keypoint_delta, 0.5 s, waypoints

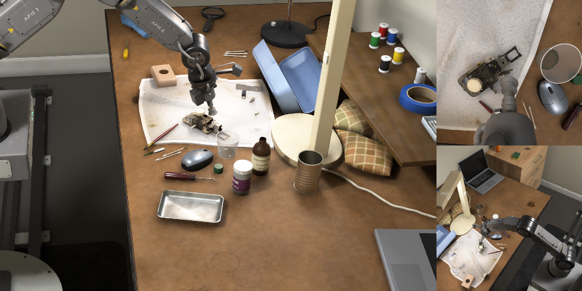R 36 1074 1604, 26 96 8, 47 -6 -88, 40. Camera 1155, 3 59 81, 100 -5 0

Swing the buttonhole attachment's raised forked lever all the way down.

R539520510437506483437513482
